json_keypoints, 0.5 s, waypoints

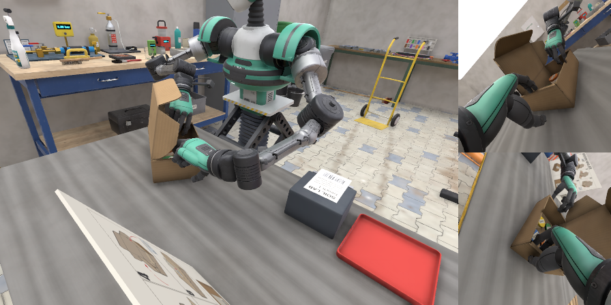R 425 19 42, 23 -12 -96, 45 89 0, 3, tips 15 37 124, 25 55 125, 0 55 125, -9 41 58, -21 40 53. L 553 234 57, 5 -59 -81, -1 81 -59, 61, tips 16 -10 124, 24 -85 125, 7 -86 125, -10 -40 66, -22 -39 60. Base. Camera 871 670 409, -64 -59 -49, -70 71 7
{"right": {"points": [396.7, 33.4, 158.3, 419.5, 8.6, 42.5, 429.9, 29.3, 42.5], "thumb": [14.8, 37.1, 123.9], "index": [25.5, 55.3, 124.9], "middle": [0.3, 55.3, 124.7], "ring": [-9.4, 41.1, 57.8], "little": [-21.0, 40.0, 52.7]}, "left": {"points": [547.1, 304.4, 154.0, 552.7, 266.0, 33.5, 553.8, 201.1, 81.2], "thumb": [15.5, -9.6, 124.3], "index": [23.9, -84.6, 125.2], "middle": [7.0, -85.6, 125.0], "ring": [-10.2, -40.4, 65.9], "little": [-21.5, -38.7, 59.9]}, "base": [0.0, 0.0, 0.000]}

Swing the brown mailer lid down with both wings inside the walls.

{"right": {"points": [414.5, 21.7, 155.5, 439.3, 0.1, 39.6, 446.9, 18.6, 39.5], "thumb": [19.0, 69.5, 107.3], "index": [20.8, 40.0, 118.3], "middle": [5.3, 39.4, 115.6], "ring": [-10.5, 41.7, 57.0], "little": [-21.2, 41.3, 50.9]}, "left": {"points": [540.6, 302.2, 147.8, 547.0, 262.7, 30.1, 553.6, 209.4, 66.2], "thumb": [15.6, -9.5, 124.3], "index": [23.9, -84.8, 125.2], "middle": [5.4, -58.5, 120.0], "ring": [-10.6, -40.1, 66.5], "little": [-21.1, -39.2, 59.5]}, "base": [-0.1, 0.0, 0.000]}
